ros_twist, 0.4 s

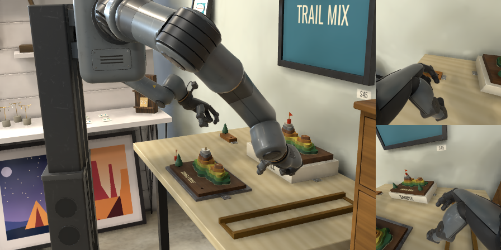R 461 -164 120, -16 65 -74, 97 24 0, 64, tips 17 6 124, 27 87 125, 6 87 125, -13 41 66. L 378 393 89, 33 -40 -85, -65 -76 11, 22, tips 17 -20 107, 26 -73 109, 6 -44 74, -13 -40 66. Base. Camera 111 -1261 566, 10 96 -27, 99 -11 -3

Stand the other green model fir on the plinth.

right_twist: {linear: {x: 0.000, y: 0.000, z: 0.000}, angular: {x: 0.00, y: 0.00, z: 0.00}}
right_gripper: {position: 0.064}
right_thumb: {thumb_x: 0.000, thumb_y: 0.000, thumb_z: 0.000}
right_index: {index_x: 0.000, index_y: 0.000, index_z: 0.000}
right_middle: {middle_x: 0.000, middle_y: 0.000, middle_z: 0.000}
right_ring: {ring_x: 0.000, ring_y: 0.000, ring_z: 0.000}
left_twist: {linear: {x: 0.136, y: 0.207, z: -0.003}, angular: {x: 0.12, y: 0.08, z: 0.59}}
left_gripper: {position: 0.023}
left_thumb: {thumb_x: 0.000, thumb_y: 0.000, thumb_z: 0.000}
left_index: {index_x: -0.001, index_y: -0.002, index_z: 0.000}
left_middle: {middle_x: 0.000, middle_y: 0.000, middle_z: 0.000}
left_ring: {ring_x: 0.000, ring_y: 0.000, ring_z: 0.000}
cmd_vel: {linear: {x: 0.000, y: 0.000}, angular: {z: 0.000}}
